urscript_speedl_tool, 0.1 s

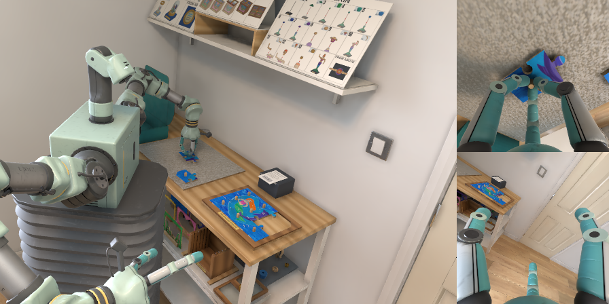R -36 566 559, 70 19 68, 70 -2 -71, 142, tips 0 -82 147, 71 41 147, -71 41 147. L -89 854 1659, 0 100 0, 41 0 -91, 8, tips 0 10 147, 12 -7 147, -10 -6 147. Base. Camera 1710, 6 44 89, 99 -12 0

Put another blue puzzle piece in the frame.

speedl(in_tool([0.000, 0.000, 0.000, 0.00, 0.00, 0.00]), a=5) # right
rq_move(0) # right
set_thumb([0.000, 0.000, 0.000]) # right
set_index([0.000, 0.000, 0.000]) # right
set_middle([0.000, 0.000, 0.000]) # right
speedl(in_tool([0.005, 0.060, -0.109, 0.08, -0.01, -0.35]), a=5) # left
rq_move(255) # left
set_thumb([0.000, 0.000, 0.000]) # left
set_index([0.000, 0.000, 0.000]) # left
set_middle([0.000, 0.000, 0.000]) # left
set_base([0.000, 0.000, 0.00])
